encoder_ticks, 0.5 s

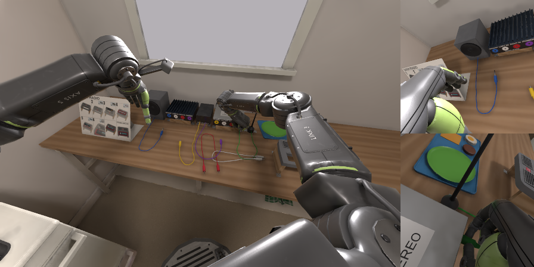R joints 92 36 -117 54 -100 94 -31, 555 -446 757, 15 -7 -99, -61 -79 -4, 0, tips 14 36 106, 18 56 109, 6 45 63, -10 42 56, -22 42 51. L joints 101 16 -78 89 -115 93 -110, 538 6 991, 0 0 -100, -100 0 0, 96, tips 15 12 123, 21 -106 124, 4 -106 125, -13 -107 122, -28 -104 102. Torso joints 290. Base. Head -21 43. Camera 95 -29 1263, 68 -26 -69, -36 -93 0
3091,2460,712,2665,914,3118,1698,0,14,36,106,18,56,109,6,45,63,-10,42,56,-22,42,51,3192,2232,1158,3062,735,3108,791,96,15,12,123,21,-106,124,4,-106,125,-13,-107,122,-28,-104,102,290,0,0,2048,1809,2542

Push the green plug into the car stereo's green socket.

3101,2478,713,2706,908,3118,1716,0,20,52,94,24,32,91,6,45,63,-11,42,56,-22,42,51,3192,2232,1158,3062,735,3108,791,96,15,12,123,21,-106,124,4,-106,125,-13,-107,122,-28,-104,102,290,0,0,2049,1809,2542
